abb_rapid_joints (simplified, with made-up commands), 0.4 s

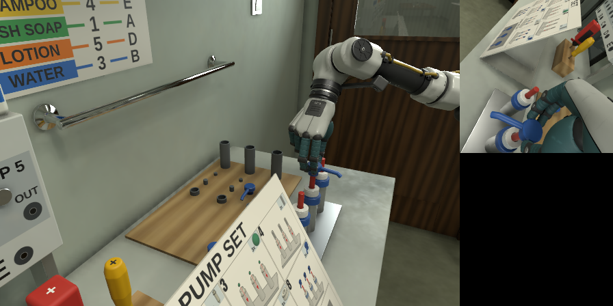R joints 8 50 114 81 -86 -45, 403 -311 188, 0 0 -100, 36 93 0, 24, tips 15 25 124, 23 65 125, 6 64 125, -10 43 56, -22 42 51. Torso joints 374. Base. Camera 423 332 515, 23 -87 -43, -97 -24 -3
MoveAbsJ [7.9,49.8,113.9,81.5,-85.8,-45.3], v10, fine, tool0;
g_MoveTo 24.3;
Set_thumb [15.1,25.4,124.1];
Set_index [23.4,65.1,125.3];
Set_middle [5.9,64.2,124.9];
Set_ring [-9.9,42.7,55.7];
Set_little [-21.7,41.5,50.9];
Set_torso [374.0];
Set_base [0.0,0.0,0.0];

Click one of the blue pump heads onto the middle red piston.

MoveAbsJ [7.2,48.3,112.8,80.0,-85.6,-46.9], v30, fine, tool0;
g_MoveTo 9.6;
Set_thumb [18.0,46.5,118.0];
Set_index [22.2,54.2,121.4];
Set_middle [5.5,54.8,121.0];
Set_ring [-10.0,42.9,55.3];
Set_little [-21.3,41.5,51.0];
